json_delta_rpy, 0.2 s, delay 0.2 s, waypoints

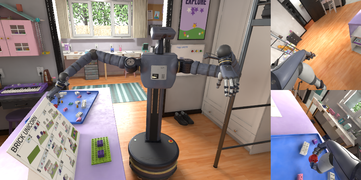R 320 -778 78, 0 0 -100, 70 -71 0, 24, tips 16 24 124, 24 64 125, 6 64 125, -10 42 57, -22 42 51. L 526 308 303, 0 0 -100, -100 0 0, 96, tips 15 12 123, 21 -106 124, 4 -106 125, -13 -107 122, -28 -104 102. Base. Camera 1350 -124 614, -93 -5 -36, -5 100 0

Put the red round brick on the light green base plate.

{"right": {"position": {"x": 45.7, "y": 82.5, "z": 10.0}, "rotation": {"roll": 0.1, "pitch": 0.0, "yaw": 3.4}, "grip": 0.10, "thumb": {"thumb_x": 1.5, "thumb_y": 23.5, "thumb_z": -7.5}, "index": {"index_x": -2.0, "index_y": -10.5, "index_z": -3.0}, "middle": {"middle_x": -1.0, "middle_y": -12.5, "middle_z": -5.0}, "ring": {"ring_x": 0.1, "ring_y": 0.9, "ring_z": -0.9}, "little": {"little_x": 0.6, "little_y": -0.8, "little_z": 0.5}}, "left": {"position": {"x": -0.4, "y": 1.2, "z": -0.3}, "rotation": {"roll": -0.1, "pitch": 0.0, "yaw": 0.0}}, "base": {"forward": 0.0, "left": -0.1, "turn_left": 0.1}}
